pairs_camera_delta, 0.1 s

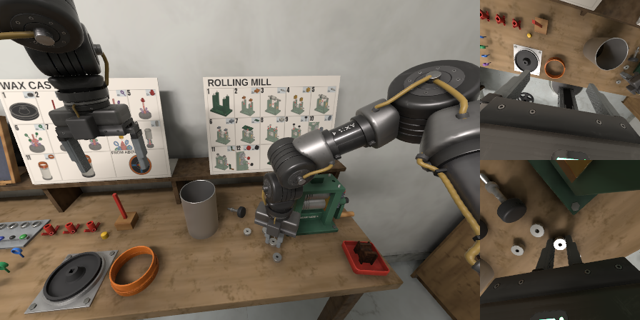R 99 239 530, 0 85 52, 91 21 -35, 22. L -268 9 382, 0 86 52, 100 -5 8, 110. Base. Camera 498, 0 -85 -52

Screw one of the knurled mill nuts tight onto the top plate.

R: position x=+2 y=-28 z=-17 rotation rx=+0.0 ry=+0.2 rz=+0.1 grip=-11 | L: position x=+0 y=+0 z=+0 | base forward=+0 left=+0 turn_left=+0.0
